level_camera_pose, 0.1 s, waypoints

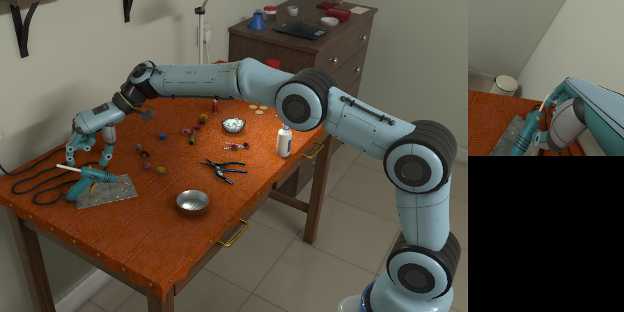R -347 691 1018, -24 96 -12, -86 -27 -42, 39, tips 18 16 148, 18 94 149, 8 52 89, -12 48 78, -25 46 71. Camera 803, 2 54 84, 100 -4 0
R413673505476596488414473458039t500500500i500500500m500500500r500500500l500500500

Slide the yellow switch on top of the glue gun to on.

R413669505474596488414472458055t500489500i500512500
